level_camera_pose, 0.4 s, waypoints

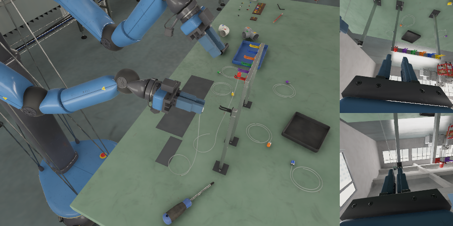R 67 465 456, 93 14 -35, 34 9 94, 11. L 129 386 614, 63 71 -31, 44 0 90, 28. Camera 766, -2 73 68, 100 3 0
R517616364593514465534509594011 L532596404563571469544500590028

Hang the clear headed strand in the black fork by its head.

R523609365590502457543501590000 L532597404
